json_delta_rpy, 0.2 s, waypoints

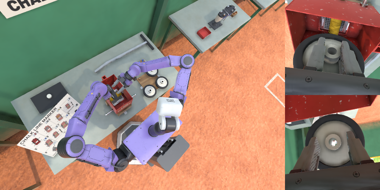R 434 -47 304, 7 78 -62, -100 9 1, 52. L 440 20 296, 0 -26 -97, 100 -8 2, 29. Base. Camera 128 198 1321, 13 -33 -93, -68 -71 15

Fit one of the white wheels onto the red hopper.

{"right": {"position": {"x": -6.0, "y": -31.0, "z": 11.3}, "rotation": {"roll": -2.5, "pitch": 0.0, "yaw": -1.0}, "grip": 0.59}, "left": {"position": {"x": 11.1, "y": 56.7, "z": -2.2}, "rotation": {"roll": -0.5, "pitch": -7.1, "yaw": 0.0}, "grip": 0.20}, "base": {"forward": 0.1, "left": 0.0, "turn_left": 0.0}}
